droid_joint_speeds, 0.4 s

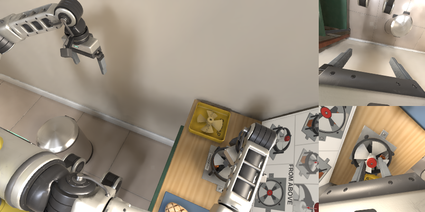R joints 37 85 -30 81 -95 97 126, 366 -572 88, 0 0 -100, -73 69 0, 37. L joints 100 14 -74 84 -82 109 -108, 439 24 226, 0 0 -100, 0 100 0, 110. Torso joints 237. Base. Camera 73 -409 749, 50 20 -84, 41 -91 2

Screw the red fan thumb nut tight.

[0.01, -0.01, 0.00, -0.01, 0.00, 0.01, -2.11, 0.67, 0.00, 0.00, 0.00, 0.00, 0.00, 0.00, 0.00, 0.00, 0.000, 0.000, 0.000, 0.000]
